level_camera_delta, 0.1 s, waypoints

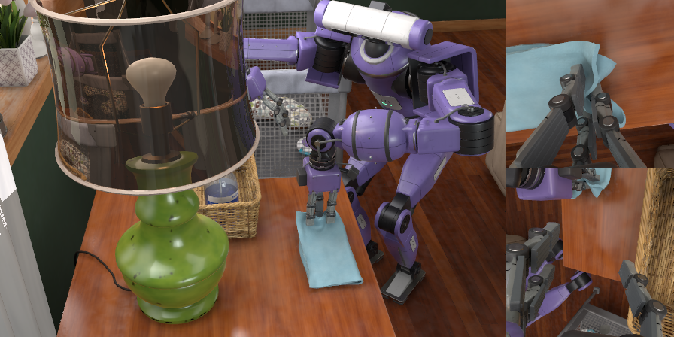R 24 769 1396, 44 89 -10, -88 45 13, 80. L 153 970 1288, 0 100 0, -12 0 99, 2. Camera 1652, -1 54 84, 100 2 0

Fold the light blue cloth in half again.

R500500500500499501500 L500495490499500499502
